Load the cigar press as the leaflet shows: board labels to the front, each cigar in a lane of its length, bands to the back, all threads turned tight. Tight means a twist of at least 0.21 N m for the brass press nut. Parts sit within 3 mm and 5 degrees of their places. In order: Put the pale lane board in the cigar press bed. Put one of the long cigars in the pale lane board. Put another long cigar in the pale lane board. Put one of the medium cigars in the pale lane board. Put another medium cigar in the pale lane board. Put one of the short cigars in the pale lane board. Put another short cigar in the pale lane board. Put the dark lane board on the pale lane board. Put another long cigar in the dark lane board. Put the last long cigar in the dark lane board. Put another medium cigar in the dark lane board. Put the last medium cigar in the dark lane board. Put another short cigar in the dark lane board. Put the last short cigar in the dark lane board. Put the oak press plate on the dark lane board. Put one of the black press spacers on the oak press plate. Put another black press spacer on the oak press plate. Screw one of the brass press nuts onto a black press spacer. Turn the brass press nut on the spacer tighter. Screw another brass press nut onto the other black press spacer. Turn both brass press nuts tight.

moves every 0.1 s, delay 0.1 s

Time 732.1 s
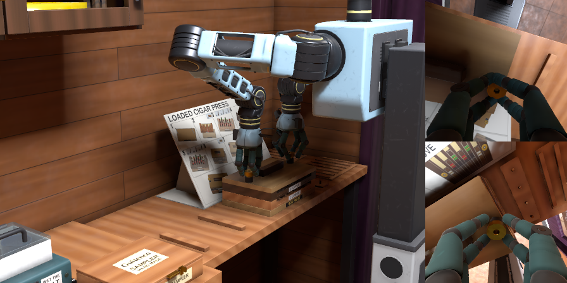C514 R559628697500600500588500547019t518482631i519518631m481518631r481482631e613541740 L524628650500600500459500409000t520500625i519493631m481496629r481507629e486534595

hold
hold
Rt500505500i500495500m500495500r500505500 Lt499484490m500534471r500464471
Lt499491495i500530477m500526481r500472481
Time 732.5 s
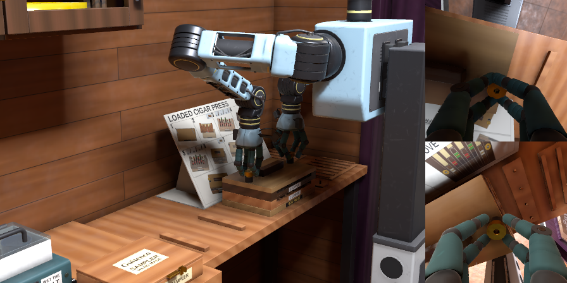C514 R559628697500600500588500547018t518483631i519517631m481517631r481483631e613541740 L524628650500600500458500409000t521500625i519493631m481496629r481507629e486534595

Rt500505500i500495500m500495500r500505500 Lt498505502i500509493m500505496r500492495
Rt500506500i500495500m500495500r500505500 Lt498516506i500492499m500488502r500509501
Ri500495500m500495500r500505500 Lt498517506i500488501m500486502r500511502
Rt500500499i500500499m500495500r500505500 Lt499517506i500486502m500485503r500512502
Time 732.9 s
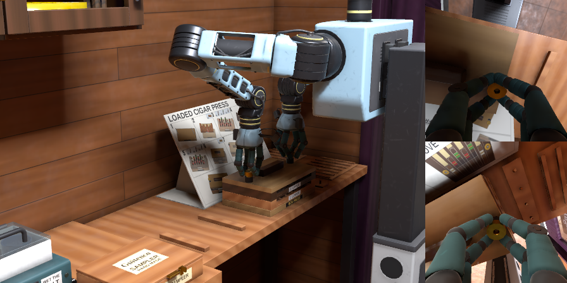C514 R559628697500600500588500547007t519489632i519512632m481511631r481489631e613541740 L524628650500600500458500409005t520511629i519489630m481488630r481512630e486534595

Ri500501500m500494500r500500499 Lt499512502i500489501m500489501r500509501
Ri500500499m500494499 Lt499503500i500497500m500497500r500503500
R500500499t500513495i500481492m500483491r500517492 Lt500499500i500501500m500501500r500499500
Rt500524488i500466480m500470479r500533480 Lt500497500m500503500
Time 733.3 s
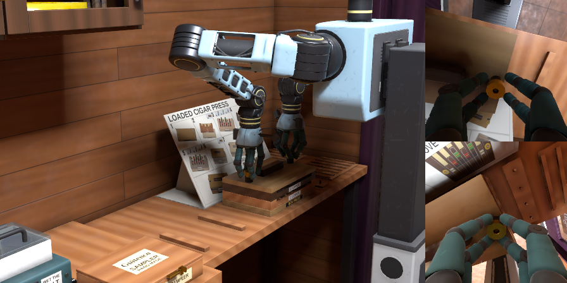C514 R559628697500600500588500547007t519489630i519512631m481507631r481492630e613541740 L524628649500600500458500409022t518519631i519481631m481480631r481520631e486534595

Rt500525487i500465477m500468476r500533478 Lr500498500
Rt499518490i500471481m500472480r500528482
R500499498500504500500 L500500498500496500500
R500499498500523500500t498517489i500468478m500468476r500531478 L500500498500477500500
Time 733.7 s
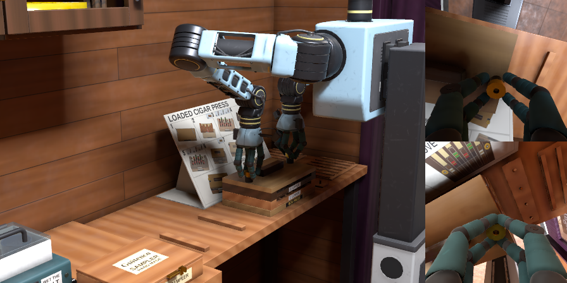C514 R559628697500600500589500546000t520496628i519507630m481506630r481495629e613541740 L524628649500600500459500409019t519518631i519482631m481482631r481518631e486534595

R500499498501545500500t498520487i500465474m500465472r500534474e500504500 L500500498500455500500
R500498498501562500500t498522485i500463470m500463468r500537470 L500499498500438500500e499504498
R500498498501570500500 L500499498501430500500
R500498498501572501500 L500499499501428500500
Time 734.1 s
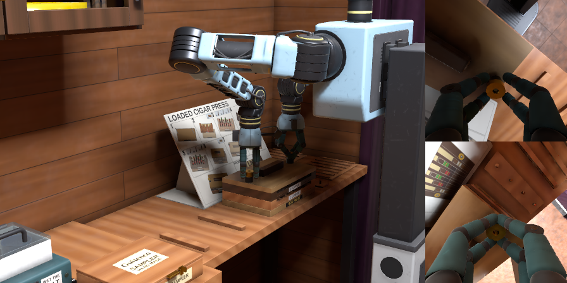C514 R559628697501600500600499490000t520497628i519507630m481505630r481495629e613542740 L524628649500600500517500401019t519518631i519482631m481482631r481518631e486536594

R500498498501573501500 L501500498501428500500
R500498498501573501500 L501500498501428500500
R500498499500573500500e503506500 L500500498500428500500
R500498499500573500500 L501500498501428500500e499508496
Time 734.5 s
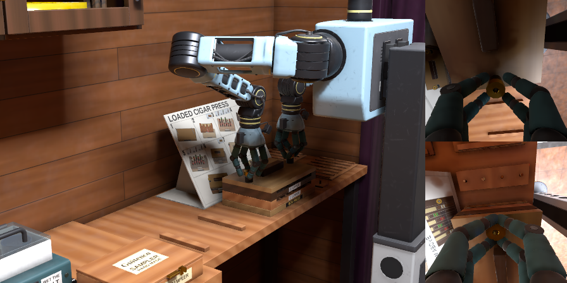C514 R559628697500600500560500420000t520497628i519507630m481505630r481495629e615546740 L524628649500600500584500445019t519518631i519482631m481482631r481518631e485539592

R500498499500572500500 L500499499500427500500
R501498498501572500500 L501499499501427500500
R501498498501572500500 L501500499501427500500
R501498498500573500500 L500500498501428500500
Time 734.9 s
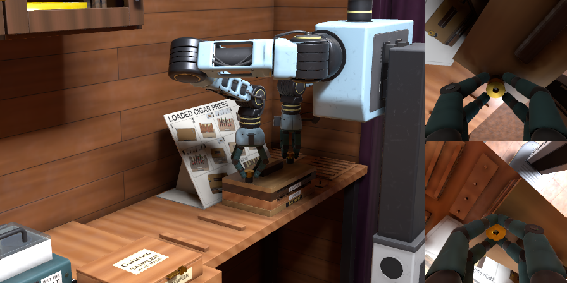C514 R559628697500600501481501402000t520497628i519507630m481505630r481495629e616548740 L524628649500600500597500525019t519518631i519482631m481482631r481518631e485542591

R501498498500573500500e504506500 L501500498500428500500
R501498498500573500500 L500499498500428500500
R501498498500572500500 L501499498500428500500e500508497
R501498498500572500500 L501500498500428500500
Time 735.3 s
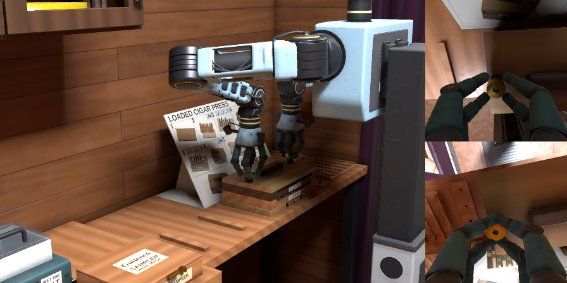C514 R559628697500600500415500448000t520497628i519507630m481505630r481495629e618551739 L524628649500600500547500588019t519518631i519482631m481482631r481518631e485546589

R501498498500572500500 L501500498501428500500
R501498498500573500500e502505499 L501500498500427500500
R501498497500573500500 L501500498500427500500
R501498497501573500500 L501500499500427500500
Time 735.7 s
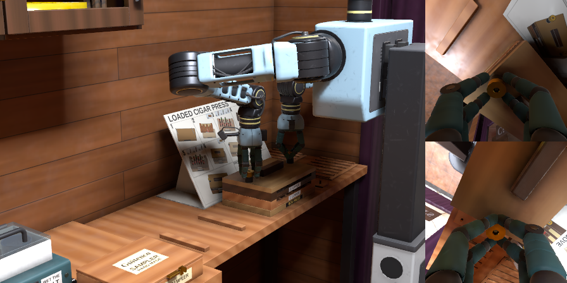C514 R559628697501600500404500527000t520497628i519507630m481505630r481495629e619553739 L524628649500600500467500594019t519518631i519482631m481482631r481518631e485550587

R501498497501572501500 L500500499500428500500
R501498497501572501500 L500500498500428500500
R501498497500572501500e503506499 L500499498500432500500e502510496
R500498497500573501500 L501499498501451500500
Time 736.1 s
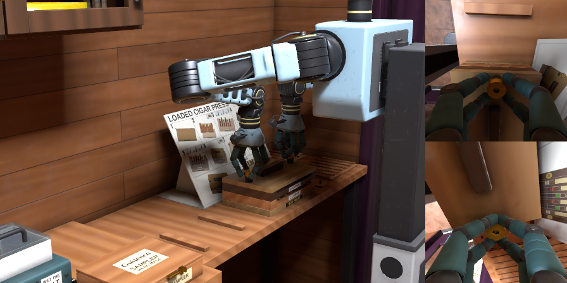C514 R559628697500600501455499589000t520497628i519507630m481505630r481495629e620556738 L524628649500600500408500540019t519518631i519482631m481482631r481518631e486554586

R500498497500573501500 L501500498500473501500
R500498497500572500500
R500498498500568500500e502505499 L500500498500497500500
R500498498500549500500
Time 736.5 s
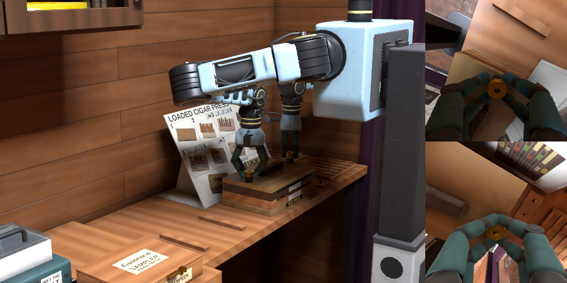C514 R559629697501600500534500594000t520497628i519507630m481505630r481495629e621558738 L524628649499600500401500517019t519518631i519482631m481482631r481518631e486555586

R500497498500528501500 L500499498
hold
hold
hold
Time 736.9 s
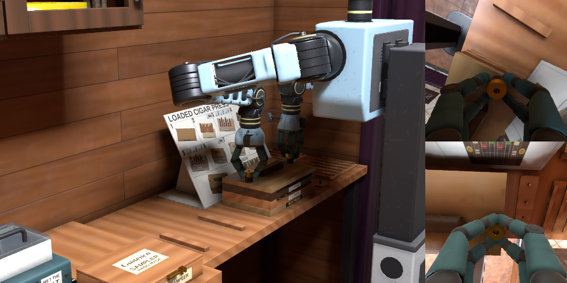C514 R559628697500600500556500583000t520497628i519507630m481505630r481495629e621558738 L524628649500600500401500517019t519518631i519482631m481482631r481518631e486555585

hold
R500498498t499519487i500466474m500466472r500533474 Lt500494500i500505500m500505500r500495500
Rt499507496i500481489m500482488r500517489
Rt499491502i500502499m500503499r500496500 L500500498t500494500i500505500m500505500r500495500
Rt499486503i500511501m500512501r500487502 Lt500494500i500505500m500505500r500495500
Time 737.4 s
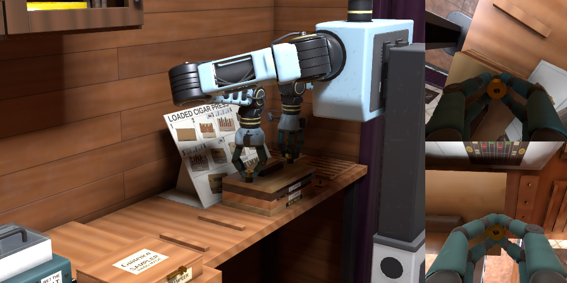C514 R559628697500600500556500583000t520495628i519508630m481507630r481494629e622558738 L524628649500600500401500517009t519512632i519487631m481487631r481514631e486555585

Rt499486503i500512501m500513501r500486502 Lt500499500i500505500m500505500r500495500
Rt499489502i500511501m500512501r500487502 Lt500500499i500505500m500501500r500494500
Rt499497501i500506501r500494501 L501500499i500505500r500494499
Ri500500501m500501500r500499500 Li500506500r500493499
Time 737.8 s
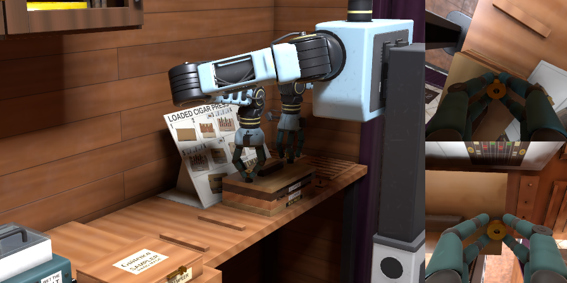C514 R559628697500600500556500583023t519481631i519520631m481520631r481480631e621558738 L524628649500600500401500517004t519511631i519491632m481488632r481512632e486555585

Ri500498500m500498500r500502500 Lt500494498i500509496m500511496r500489495
Rt500501500 Lt500483492i500524486m500526486r500474485
Lt500477487i500533476m500535477r500464475
hold
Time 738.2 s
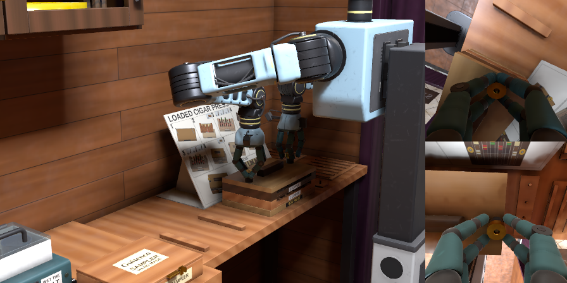C514 R559628697500600500556500583020t519482631i519518631m481518631r481482631e621558738 L524628649500600500401500517000t519506629i519494630m481494630r481507631e486555585

R501499498500488500500 L500499498500512500500t499479487i500534474m500533476r500465474
R500499498500467500500 L500499498500534500500t499477485i500536470m500535472r500462470
R500499498500447500500 L500499498500554500500t499476484i500538467m500536470r500461467
R500500498500435500500 L500499498500566500500m500535470e498487505
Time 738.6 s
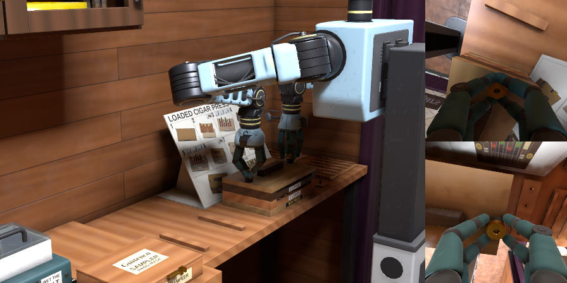C514 R559628697500600500530500595020t519482631i519518631m481518631r481482631e621558738 L525628649500600500410500544000t520505628i519494630m481498628r481504629e486554586

R500500499501431500500e495492502 L499499498500570501500m500533472r500464469
R500500499501431500500 L499499499500571500500
R500499499500431499500 L499499499500571500500
R501499499500431499500 L499499500500571500500m500532472
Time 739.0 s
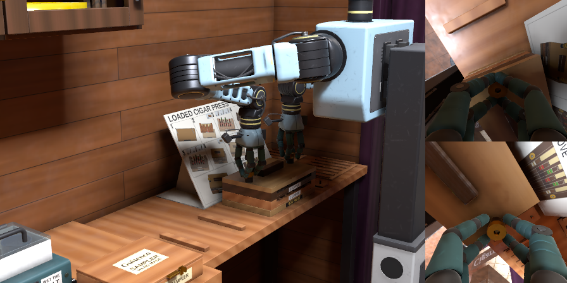C514 R559628696500600501454499589020t519482631i519518631m481518631r481482631e620555738 L524628649500600500469500595000t521504628i519495630m481499628r481505630e485550588

R501499499500430499500e495491502 L500499500500571501500
R501500500500430500500 L500499500501572501500
R500500500500430500500 L501499501501572500500e500487506
R500500500499430500500 L501499501500572500500
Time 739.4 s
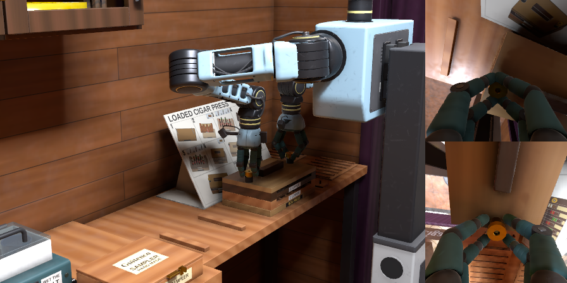C514 R559628696500600501404500529020t519482631i519518631m481518631r481482631e619553739 L524629649500600500547500588000t521504628i519494630m481499628r481506630e485546589

R501499499500431499500 L502499501500571500500
R502499500500431499500 L502498500500571500500m500531474r500462468
R502499499500431499500e494492501 L502498500500572500500t498480486e500488507
R501499499500430500500 L502498499500572500500t497482487r500461467
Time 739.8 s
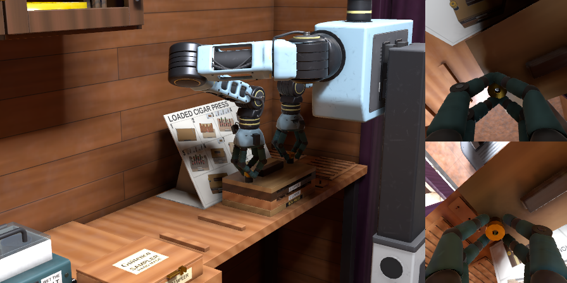C514 R559628697500600500412501452020t519482631i519518631m481518631r481482631e618551739 L523629649500600500596500528000t521499626i519493631m481501627r481507631e485543591

R501499499500430500500 L503498500500560500500t497483488r500460466
R501499500500430500500 L503499499500538500500i500541466
R502499499500430500500e494492500 Lr500458465
R502499499500431500500 Lt497484489
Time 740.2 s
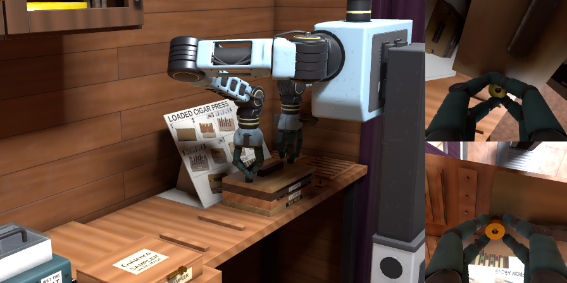C514 R558628697500600500473500404020t519482631i519518631m481518631r481482631e617548740 L523628649500600500597500477000t521498625i519491631m481502626r481509632e485540592

R502499499500431499500 L504499498500503500500i500542465r500457464
R502500499500431499500
R501500499500430500500e492490500
R501499499500430500500
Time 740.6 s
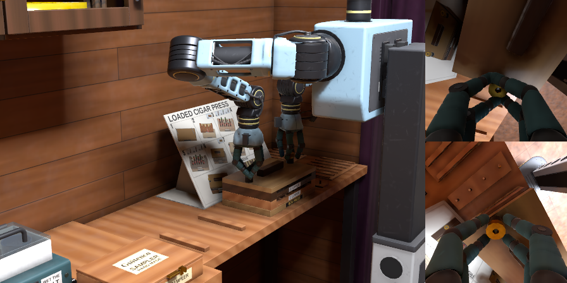C514 R559628697501600500550500413020t519482631i519518631m481518631r481482631e615546740 L523628649500600500597500475000t521498625i519491631m481502626r481509632e485540592

R502499499500430500500
R502499498500431500500
R502499499500431500500
R502499499500431500500
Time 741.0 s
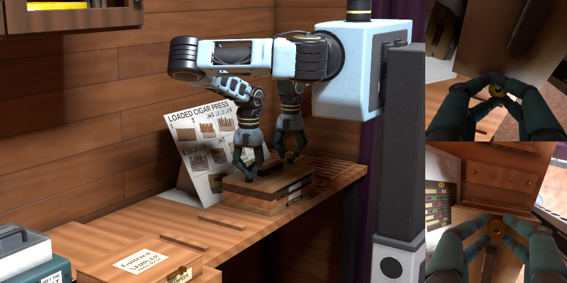C514 R559628697500600500597500475020t519482631i519518631m481518631r481482631e614543740 L523628649500600500597500475000t521498625i519491631m481502626r481509632e485540592

R502499499500442500500
R501499499500463500500
hold
hold
